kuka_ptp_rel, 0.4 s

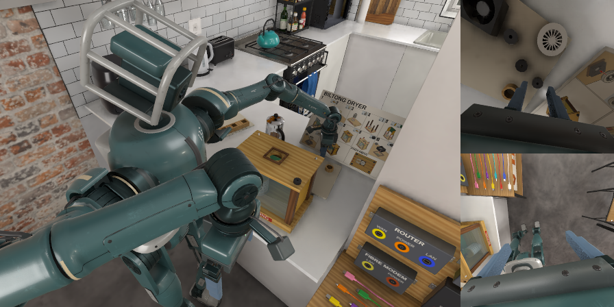R joints 150 46 -119 109 -48 95 -126, 357 -207 439, 0 0 -100, 0 -100 0, 110. L joints 86 73 -121 54 -69 62 -12, 392 651 56, 0 0 -100, -22 98 0, 39. Torso joints 488. Base. Camera 470 -428 899, -36 67 -65, 89 46 0

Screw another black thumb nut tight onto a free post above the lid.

R: PTP_REL {A1 0.07, A2 0.10, A3 0.01, A4 0.10, A5 0.00, A6 0.02, A7 0.03}
L: PTP_REL {A1 -6.16, A2 -3.28, A3 0.81, A4 -4.95, A5 4.78, A6 -2.67, A7 -3.00}
